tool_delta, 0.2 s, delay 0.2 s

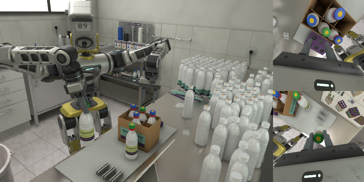R -181 361 692, 25 97 4, 14 1 -99, 31. L 79 457 988, -5 100 -5, -98 -4 22, 44. Base. Camera 687, 1 38 92, 100 -3 0

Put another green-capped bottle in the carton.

R588457483500500500470 L470481500495504534500
